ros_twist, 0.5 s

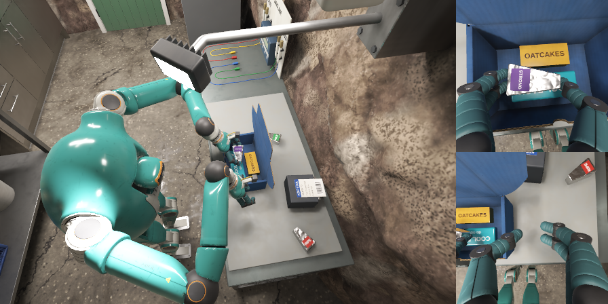R 488 -116 161, 43 -1 -90, 1 -100 1, 28, tips 0 -24 144, 12 22 146, -12 21 146. L 485 107 85, 51 -7 -85, -13 -99 0, 78, tips 0 51 145, 12 -44 147, -12 -44 147. Base. Camera 392 -425 1005, 5 51 -86, 99 -15 -3

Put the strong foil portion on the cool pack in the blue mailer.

right_twist: {linear: {x: 0.000, y: 0.000, z: 0.000}, angular: {x: 0.00, y: 0.00, z: 0.00}}
right_gripper: {position: 0.034}
right_thumb: {thumb_x: 0.000, thumb_y: 0.003, thumb_z: 0.001}
right_index: {index_x: 0.000, index_y: 0.004, index_z: 0.000}
right_middle: {middle_x: 0.000, middle_y: 0.004, middle_z: 0.000}
left_twist: {linear: {x: 0.000, y: 0.000, z: -0.043}, angular: {x: 0.00, y: 0.00, z: 0.00}}
left_gripper: {position: 0.084}
left_thumb: {thumb_x: 0.000, thumb_y: 0.026, thumb_z: -0.001}
left_index: {index_x: 0.000, index_y: -0.021, index_z: 0.000}
left_middle: {middle_x: 0.000, middle_y: -0.022, middle_z: 0.000}
cmd_vel: {linear: {x: 0.000, y: 0.000}, angular: {z: 0.000}}
